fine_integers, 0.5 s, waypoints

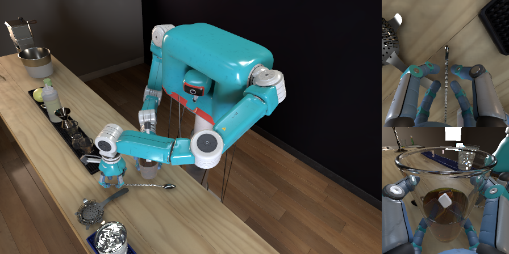R 400 78 1116, 58 79 -20, 49 -53 -69, 101, tips 0 -63 123, 60 0 123, 0 52 123, -50 0 123. L 529 43 1080, 5 -5 -100, 6 -100 6, 28, tips 0 21 123, 21 0 123, 0 -21 123, -21 0 123. Camera 751 577 1821, -57 -50 -65, -71 70 8
39959,7820,111580,-18823,-1421,-10081,10113,0,-6261,12324,6040,0,12294,0,5192,12303,-5043,0,12314,52857,4295,107997,30844,884,720,2812,0,2101,12303,2133,0,12313,0,-2051,12350,-2119,0,12327

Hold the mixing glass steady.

39941,7778,111594,-18798,-1411,-10089,8553,-100,-5367,12515,4746,700,12511,-600,3292,12205,-3244,600,12215,52186,4570,106207,31338,771,14,2796,0,2135,12314,2205,0,12359,0,-2039,12353,-2050,0,12279
